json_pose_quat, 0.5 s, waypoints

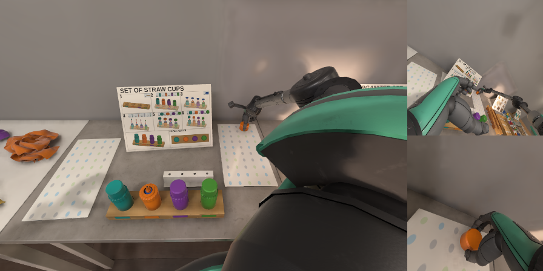R 410 -721 33, 0 0 -100, 52 -85 0, 46, tips 15 15 125, 24 77 126, 6 76 126, -10 40 66, -21 39 59. L 455 161 377, -60 -80 -6, -80 60 2, 82, tips 15 2 124, 21 -95 125, 4 -95 125, -12 -96 122, -27 -93 108. Base. Head -44 42. Camera 66 -58 613, 52 -52 -68, -70 -72 1
{"right": {"position": [0.410, -0.721, 0.033], "rotation": [0.001, -0.963, -0.271, -0.002], "gripper": 0.046, "thumb": [0.015, 0.015, 0.125], "index": [0.024, 0.077, 0.126], "middle": [0.006, 0.076, 0.126], "ring": [-0.010, 0.040, 0.066], "little": [-0.021, 0.039, 0.059]}, "left": {"position": [0.455, 0.161, 0.377], "rotation": [0.616, 0.332, -0.647, 0.303], "gripper": 0.082, "thumb": [0.015, 0.002, 0.124], "index": [0.021, -0.095, 0.125], "middle": [0.004, -0.095, 0.125], "ring": [-0.012, -0.096, 0.122], "little": [-0.027, -0.093, 0.108]}, "base": [0.000, 0.000, 0.000], "head": [-0.773, 0.741]}

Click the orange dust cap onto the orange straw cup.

{"right": {"position": [0.411, -0.720, 0.034], "rotation": [0.000, -0.961, -0.277, 0.002], "gripper": 0.027, "thumb": [0.018, 0.050, 0.115], "index": [0.022, 0.059, 0.122], "middle": [0.006, 0.058, 0.120], "ring": [-0.010, 0.040, 0.064], "little": [-0.021, 0.039, 0.058]}, "left": {"position": [0.455, 0.162, 0.377], "rotation": [0.615, 0.332, -0.648, 0.303], "middle": [0.004, -0.096, 0.125], "ring": [-0.012, -0.095, 0.122], "little": [-0.028, -0.097, 0.106]}, "head": [-0.771, 0.741]}
